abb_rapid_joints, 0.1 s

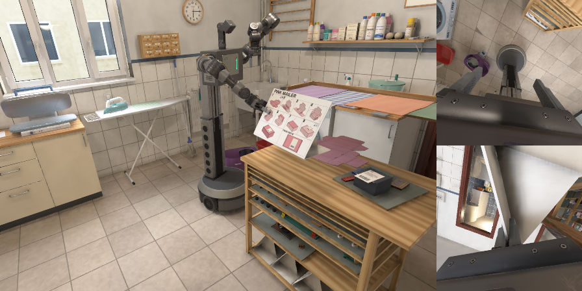R joints 94 39 -137 87 -2 -70 -76, 747 -439 1165, 88 -44 -16, 31 80 -50, 3. L joints 140 20 -91 137 -61 43 -142, 298 108 1363, 0 0 -100, 0 -100 0, 110. Torso joints 924. Base. Camera 1485 -1759 1609, -61 69 -40, 77 64 -6
T_ROB_R: MoveAbsJ [94.4,38.9,-136.7,87.2,-1.6,-69.7,-75.9], vmax, fine, tool0;
T_ROB_R: g_MoveTo 2.8;
T_ROB_L: MoveAbsJ [140.3,20.3,-90.9,137.4,-60.9,42.7,-141.7], vmax, fine, tool0;
T_ROB_L: g_MoveTo 110.0;
Set_torso [924.1];
Set_base [0.0,0.0,0.0];

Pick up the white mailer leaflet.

T_ROB_R: MoveAbsJ [98.6,42.3,-131.8,91.4,-5.9,-70.0,-78.8], vmax, fine, tool0;
T_ROB_R: g_MoveTo 0.3;
T_ROB_L: MoveAbsJ [140.2,20.3,-90.9,137.7,-60.8,42.5,-141.4], vmax, fine, tool0;
Set_torso [925.7];
